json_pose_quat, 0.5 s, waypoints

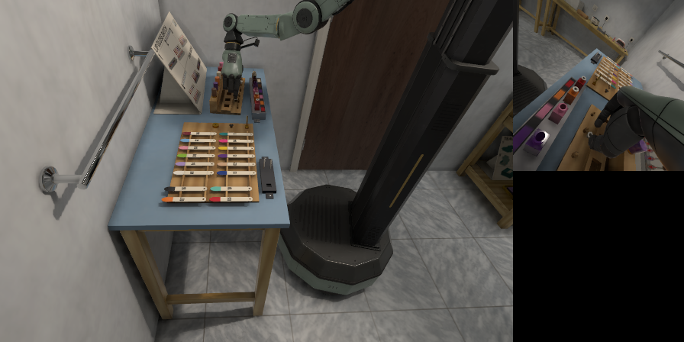R 581 -129 812, 0 0 -100, -15 99 0, 8, tips 19 37 149, 21 75 150, 8 53 90, -14 48 79. Base. Camera 328 937 1415, 9 -71 -69, -98 -18 6
{"arm": {"position": [0.581, -0.129, 0.812], "rotation": [0.001, -0.076, 0.997, 0.001], "gripper": 0.008, "thumb": [0.019, 0.037, 0.149], "index": [0.021, 0.075, 0.150], "middle": [0.008, 0.053, 0.090], "ring": [-0.014, 0.048, 0.079]}, "base": [0.000, 0.000, 0.000]}

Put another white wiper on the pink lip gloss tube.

{"arm": {"position": [0.582, -0.129, 0.790], "rotation": [0.001, -0.057, 0.998, 0.001], "index": [0.021, 0.076, 0.150]}}
